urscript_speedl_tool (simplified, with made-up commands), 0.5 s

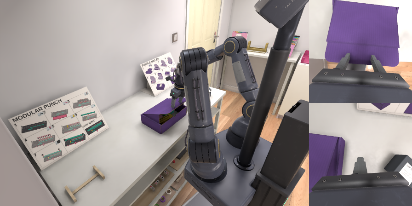R 175 635 1166, -24 93 27, 54 -10 84, 0. L 105 591 914, -13 98 12, 69 0 72, 65. Base. Camera 1594, -3 54 84, 100 6 0

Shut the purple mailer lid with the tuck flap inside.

right: speedl(in_tool([0.121, -0.027, 0.042, 0.24, -0.05, -0.59]), a=5)
right: rq_move(255)
left: speedl(in_tool([-0.068, 0.000, 0.110, 0.00, 0.00, 0.00]), a=5)
left: rq_move(105)
set_base([0.000, 0.000, 0.000])
